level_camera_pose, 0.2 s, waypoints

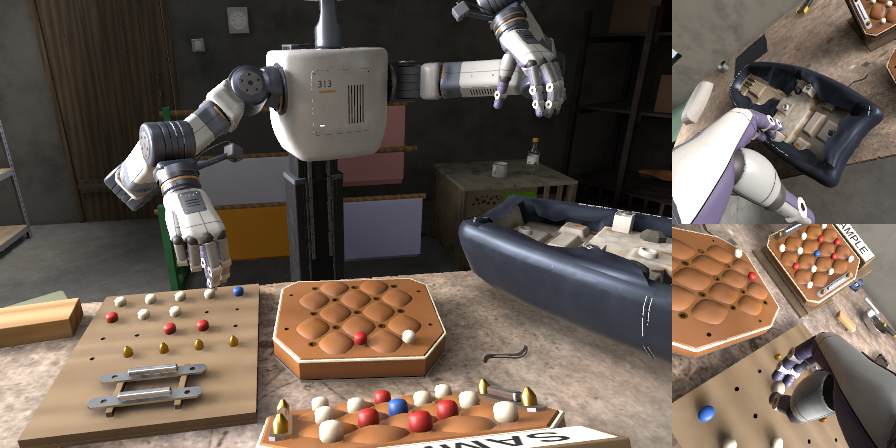R -202 342 668, 0 100 0, 53 0 -85, 12, tips 15 33 125, 24 59 126, 7 60 125, -10 41 61, -22 40 55. L 343 125 913, 0 100 0, -38 0 92, 96, tips 15 12 123, 21 -106 124, 4 -106 125, -13 -107 122, -28 -104 102. Base. Camera 436, -1 36 93, 100 2 0
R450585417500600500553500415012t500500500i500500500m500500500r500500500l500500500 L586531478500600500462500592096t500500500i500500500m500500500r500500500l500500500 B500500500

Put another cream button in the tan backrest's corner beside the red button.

R460583409500600500553500415000t501505499i500498499m500498499r500501499l501500499
